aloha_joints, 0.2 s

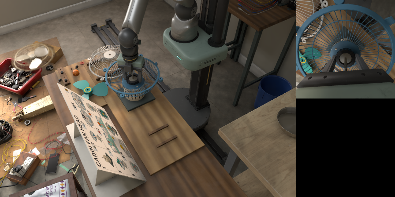R joints -17 24 12 113 -7 44 166, 451 213 956, 0 0 -100, -74 68 0, 60. Torso joints 530. Base. Camera 744 1024 1797, -27 -60 -76, -89 45 -4
[-0.302, 0.419, 0.212, 1.968, -0.124, 0.765, 2.898, 0.54, 0.530, 0.000, 0.000, 0.000]

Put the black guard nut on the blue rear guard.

[-0.308, 0.418, 0.206, 1.966, -0.132, 0.771, 2.906, 0.66, 0.530, 0.000, 0.000, 0.000]
